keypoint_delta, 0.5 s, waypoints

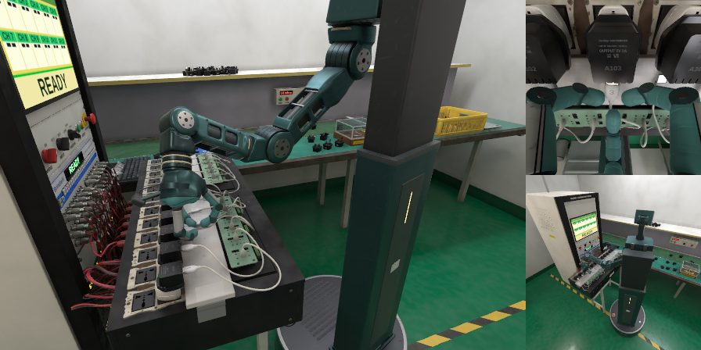R -155 378 535, 19 98 6, 20 -10 97, 20, tips 0 -20 137, 17 10 137, -13 8 133. Base. Camera 540, -1 41 91, 100 2 0

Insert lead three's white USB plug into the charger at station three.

R500501499505499506503500498t500503500i497498500m499501504 B500500500
